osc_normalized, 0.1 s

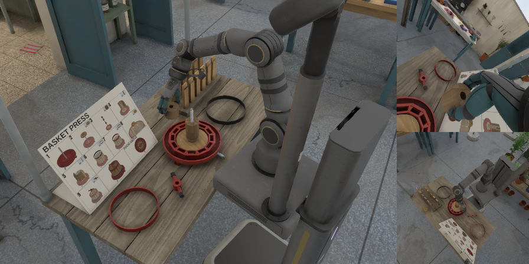R 434 124 265, 0 0 -100, -3 100 0, 46, tips 13 10 105, 18 69 105, 4 68 105. Base. Camera -308 763 1108, 49 -52 -70, -73 -69 0

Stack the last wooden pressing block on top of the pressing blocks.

[-0.013, -0.126, -0.010, 0.000, 0.000, 0.000, 0.24, 0.000, 0.000, 0.000, 0.000, 0.000, 0.000, 0.000, 0.000, 0.000, 0.000, 0.000, 0.000]
